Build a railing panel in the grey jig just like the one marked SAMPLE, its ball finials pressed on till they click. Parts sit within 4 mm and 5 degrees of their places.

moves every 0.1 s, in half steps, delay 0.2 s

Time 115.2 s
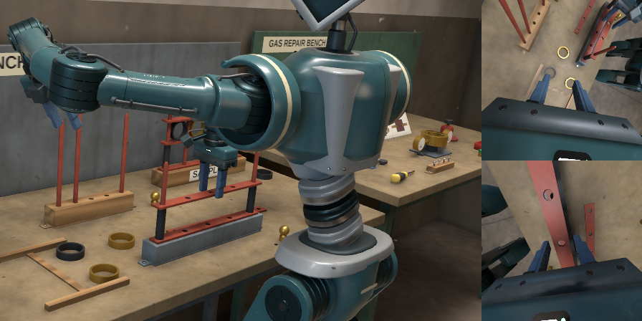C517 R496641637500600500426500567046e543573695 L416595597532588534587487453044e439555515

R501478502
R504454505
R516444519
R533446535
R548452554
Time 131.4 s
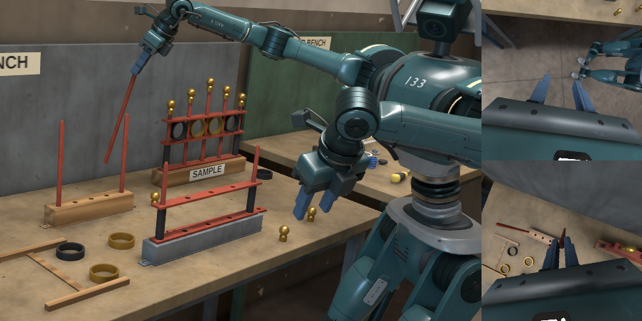C517 R437581700453588512519497598011e531552718 L540595507486588545584487553044e622555487

R532504609500520496500
R538504606500520496500
R541504604500518496500
R547506602500518496500
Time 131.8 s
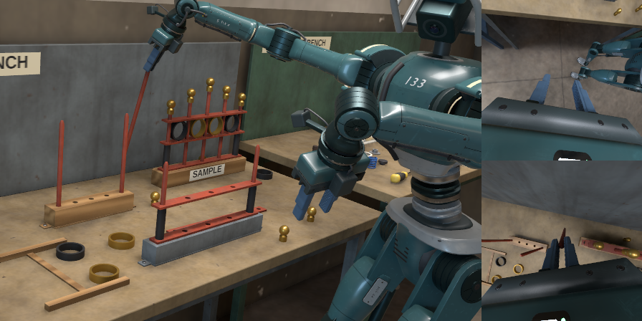C517 R444582723459589518533496594011e538553726 L540595507486588545584487553044e622555487

R550506600500518496500
R554506598499516494500
R557506597499514494500
R561506595500514496500
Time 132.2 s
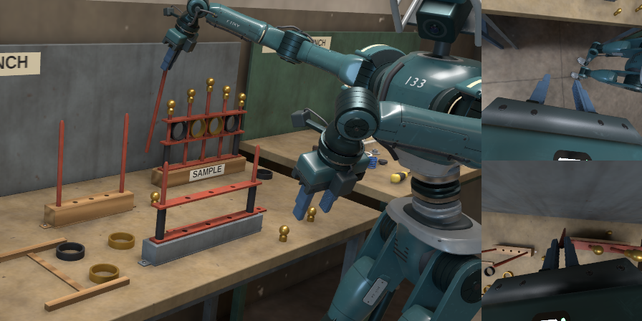C517 R455584745465591523545495589011e546555734 L540595507486588545584487553044e622555487

R563506594500514496500
R564508591501514493500
R566508591501512493500
R568508587499512494500
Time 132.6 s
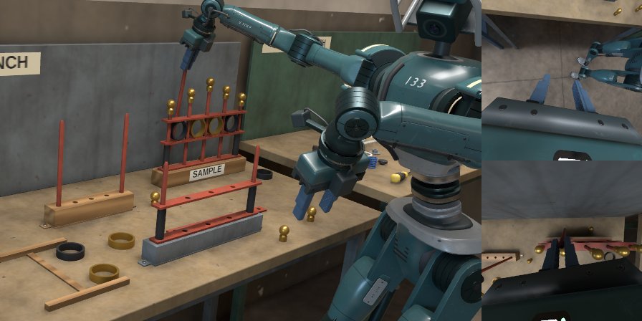C517 R469585765472593526554493584011e555557740 L540595508486588545584487553044e622555487

R573508587499512494500
R572508585499510494500
R573506583499508494500
R576508584501508493500
